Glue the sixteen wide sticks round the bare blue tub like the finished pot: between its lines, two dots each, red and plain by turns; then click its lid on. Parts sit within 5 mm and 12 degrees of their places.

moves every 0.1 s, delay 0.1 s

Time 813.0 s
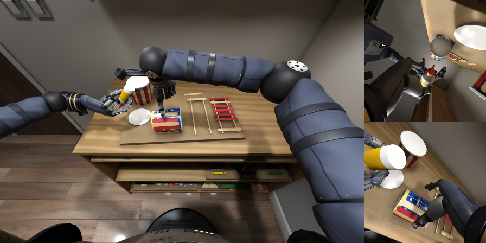C550 R481592351507599485497515599096t515488623i523604625m507606625r490540566l478539560e558545318 L446582351576485563437462567030t515477625i524433625m506431626r490457555l478458550e366558265 E501550

Rt500516502i500488501m500488500
Rt500514501i500491500m500488500
Rt499502499i500495498m500495500
Rt499501499i500501499m500495500
Rt500501500i500498500m500496500
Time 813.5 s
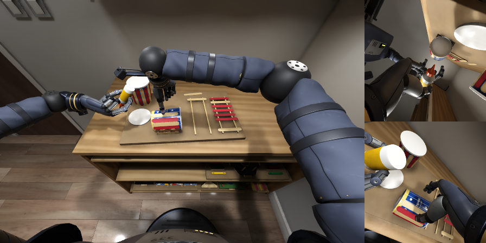C550 R481592351507599485497515599075t515502625i523591626m506593625r490540566l478539560e558545318 L446582351576485563437462567030t515477625i524433625m506431626r490457555l478458550e366558265 E501550

Rt500507500m500497500
Rt500501500i500499500
R501502499t500503500i500499500m500498500
R501510497502500500500t500498500m500499500
R502517495504499500500
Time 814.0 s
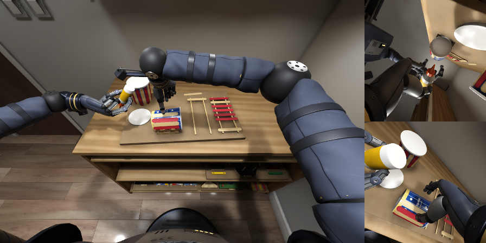C550 R481593351507599486497515599068t515506624i523590626m506589625r490540566l478539560e558545318 L446582351576485563437462567030t515477625i524433625m506431626r490457555l478458550e366558265 E501550

R502519494504499500500
R502516495e504504500
R501510497501500500500
R501506498
R501504499
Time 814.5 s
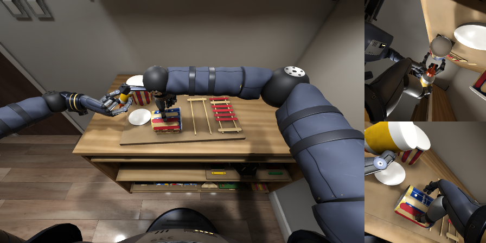C550 R482601349507599491496510599069t515505624i523589626m506589625r490540566l478539560e560548318 L446582351576485563437462567030t515477625i524433625m506431626r490457555l478458550e366558265 E501550

R501503500
R500502500
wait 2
Ri501501500
Rt500507500i500498500m500497500r500500499
Rt500508500m500496500r500500498l501500498
Ri500497500r500500498
